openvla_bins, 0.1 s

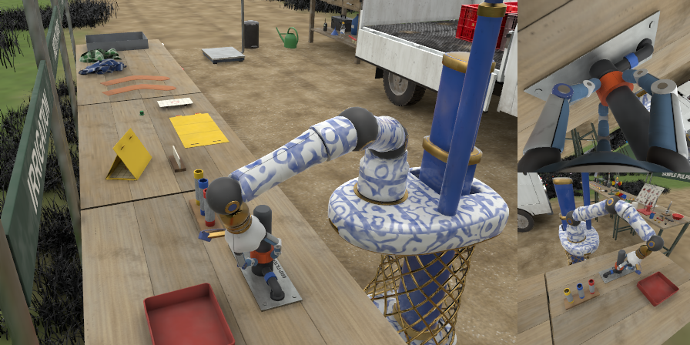R -5 197 1090, 25 60 76, 48 -75 45, 46, tips 0 -14 146, 35 19 147, -35 20 147. Base. Camera 743, 0 -89 -46

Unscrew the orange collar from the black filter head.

130 129 128 128 109 118 56 128 128 128 128 128 128 128 128 128 128 128 128
